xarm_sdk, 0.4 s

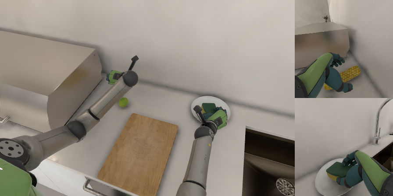R 822 131 70, 43 65 -62, 90 -35 26, 41, tips 16 15 125, 21 69 125, 4 74 126, -13 75 122, -28 67 109. L 588 580 106, 41 42 -81, 55 -82 -15, 74, tips 15 -2 124, 21 -91 125, 4 -91 125, -13 -92 121, -28 -93 108. Camera 232 -200 814, 39 58 -72, 81 -59 -4
right.set_servo_cartesian([822.4, 131.4, 70.4, 157.6, -47.7, 85.4])
right.set_gripper_position(365)
right.move_thumb(15.8, 15.4, 124.9)
right.move_index(20.9, 68.8, 125.3)
right.move_middle(3.6, 74.5, 125.7)
right.move_ring(-13.1, 75.0, 121.8)
right.move_little(-27.7, 66.8, 109.3)
left.set_servo_cartesian([588.2, 580.1, 105.7, -169.7, -34.4, 28.0])
left.set_gripper_position(653)
left.move_thumb(14.9, -2.3, 124.3)
left.move_index(21.0, -91.1, 125.2)
left.move_middle(4.1, -90.9, 124.9)
left.move_ring(-12.8, -91.8, 121.3)
left.move_little(-27.5, -93.3, 107.7)

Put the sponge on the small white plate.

right.set_servo_cartesian([823.6, 130.7, 68.5, 157.6, -47.3, 85.1])
right.set_gripper_position(230)
right.move_thumb(15.0, 20.4, 124.5)
right.move_index(20.9, 67.8, 125.3)
right.move_middle(4.0, 71.1, 124.4)
right.move_ring(-13.0, 74.3, 121.7)
right.move_little(-27.6, 67.3, 109.3)
left.set_servo_cartesian([576.7, 603.7, 75.5, -168.9, -32.8, 36.7])
left.set_gripper_position(652)
left.move_index(21.0, -91.2, 125.2)
left.move_middle(4.1, -91.1, 124.9)
left.move_ring(-12.8, -91.7, 121.3)
left.move_little(-27.6, -93.4, 108.0)
